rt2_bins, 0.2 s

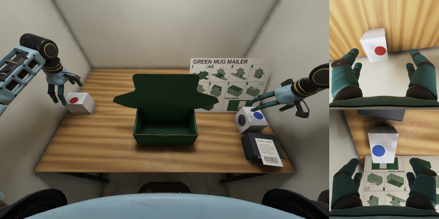R 446 -449 966, 26 1 -97, -2 100 1, 108, tips 18 -62 131, 19 62 131, -19 62 131, -19 -62 131. L 531 459 965, 2 22 -98, -99 17 2, 107, tips 19 62 131, 19 -62 131, -19 -62 131, -19 62 131. Base. Head 0 54. Camera 126 -1 1385, 58 0 -81, 0 -100 0

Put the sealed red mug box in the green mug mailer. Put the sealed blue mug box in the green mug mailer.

0 128 128 128 128 128 128 8 128 128 128 128 128 128 128 128 128 128 128 128 142 142 127 130 125 143 9 128 128 128 128 128 128 128 128 128 128 128 128 128 128 128 128 128
